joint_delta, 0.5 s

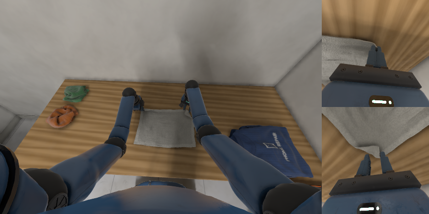R joints -7 38 54 -3 -94 35, 640 -159 864, -3 -5 -100, 47 88 -6, 31. L joints 0 26 69 10 -84 -90, 637 172 847, 20 -18 -96, 98 2 20, 4. Torso joints 714. Base. Head 3 54. Camera 103 4 1630, 58 3 -81, 5 -100 0

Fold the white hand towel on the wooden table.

R498503491499504525500 L500501498500499500498 E500500
